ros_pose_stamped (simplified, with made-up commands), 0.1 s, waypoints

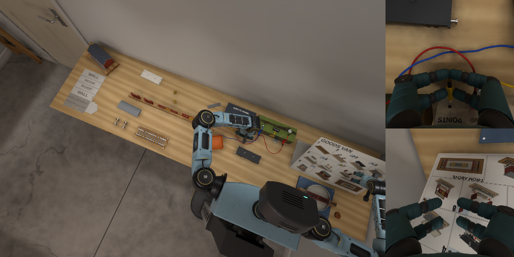R 411 -575 178, 34 -34 -88, 6 94 -34, 21, tips 19 -19 109, 19 19 109, -19 19 109, -19 -18 109. L 445 83 21, -4 0 -100, 0 100 0, 0, tips 19 4 111, 19 -7 111, -19 -11 108, -19 12 108. Base. Camera 46 277 1294, 23 9 -97, 39 -92 1
right_pose: {position: {x: 0.4112, y: -0.5745, z: 0.1781}, orientation: {x: -0.003, y: 0.969, z: -0.175, w: 0.173}}
right_gripper: {position: 0.0215}
right_thumb: {thumb_x: 0.0186, thumb_y: -0.0190, thumb_z: 0.1093}
right_index: {index_x: 0.0186, index_y: 0.0186, index_z: 0.1091}
right_middle: {middle_x: -0.0186, middle_y: 0.0186, middle_z: 0.1092}
right_ring: {ring_x: -0.0186, ring_y: -0.0184, ring_z: 0.1090}
left_pose: {position: {x: 0.4452, y: 0.0835, z: 0.0209}, orientation: {x: 0.001, y: -1.000, z: 0.000, w: 0.020}}
left_gripper: {position: 0.0000}
left_thumb: {thumb_x: 0.0186, thumb_y: 0.0043, thumb_z: 0.1105}
left_index: {index_x: 0.0186, index_y: -0.0074, index_z: 0.1106}
left_middle: {middle_x: -0.0186, middle_y: -0.0107, middle_z: 0.1085}
left_ring: {ring_x: -0.0186, ring_y: 0.0122, ring_z: 0.1081}
base: {forward: 0.0000, left: 0.0000, turn_left: 0.000}

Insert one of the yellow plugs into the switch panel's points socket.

right_pose: {position: {x: 0.4112, y: -0.5747, z: 0.1780}, orientation: {x: -0.003, y: 0.969, z: -0.176, w: 0.173}}
right_thumb: {thumb_x: 0.0186, thumb_y: -0.0191, thumb_z: 0.1092}
right_index: {index_x: 0.0186, index_y: 0.0187, index_z: 0.1090}
right_middle: {middle_x: -0.0186, middle_y: 0.0189, middle_z: 0.1091}
right_ring: {ring_x: -0.0186, ring_y: -0.0189, ring_z: 0.1089}
left_pose: {position: {x: 0.4501, y: 0.0845, z: 0.0194}, orientation: {x: -0.017, y: -1.000, z: -0.003, w: 0.017}}
left_thumb: {thumb_x: 0.0186, thumb_y: -0.0007, thumb_z: 0.1070}
left_index: {index_x: 0.0186, index_y: -0.0002, index_z: 0.1062}
left_middle: {middle_x: -0.0186, middle_y: -0.0075, middle_z: 0.1063}
left_ring: {ring_x: -0.0186, ring_y: 0.0095, ring_z: 0.1066}
base: {forward: 0.0001, left: -0.0003, turn_left: 0.000}
